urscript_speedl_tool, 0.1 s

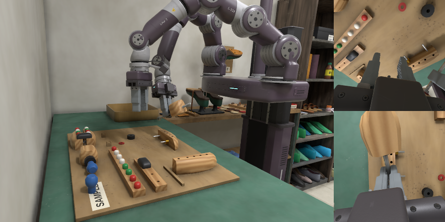R 7 177 833, 15 88 -45, -82 -14 -55, 7. L -89 137 736, 3 100 -8, 43 6 90, 36. Base. Camera 298, 1 19 98, 100 -3 0

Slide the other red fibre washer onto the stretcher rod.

speedl(in_tool([0.000, 0.000, 0.000, 0.00, 0.00, 0.00]), a=5) # right
rq_move(255) # right
speedl(in_tool([0.177, 0.047, 0.197, -0.10, 0.28, -0.76]), a=5) # left
rq_move(157) # left
set_base([0.000, 0.000, 0.00])
